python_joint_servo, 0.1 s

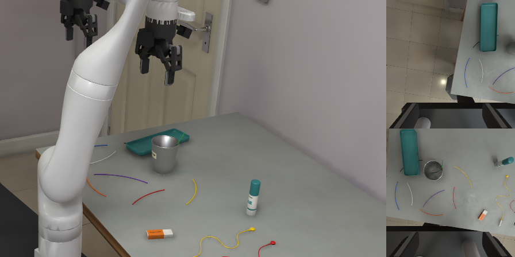R joints -28 15 -63 81 14 92 147, 409 -210 1136, 0 0 -100, 0 -100 0, 85. L joints 1 16 -32 79 8 88 147, 432 157 1110, 0 0 -100, 0 -100 0, 85. Camera -593 -1313 1691, 66 63 -42, 72 -68 10
right.servo_j([-0.494, 0.269, -1.098, 1.409, 0.239, 1.605, 2.562])
right.gripper.move(0.085)
left.servo_j([0.026, 0.277, -0.560, 1.374, 0.146, 1.531, 2.566])
left.gripper.move(0.085)

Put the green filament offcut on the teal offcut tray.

pass
